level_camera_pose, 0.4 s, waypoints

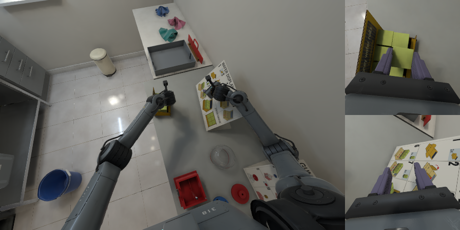R 242 638 479, -3 71 70, 68 -50 54, 53. L -49 693 435, -13 83 54, 99 15 1, 45. Base. Camera 1617, 0 92 40, 100 0 0
R560659370497571570568450554053 L488673359487583554599515501045 B500500500

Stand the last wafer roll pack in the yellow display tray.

L487684359487583554599515501035
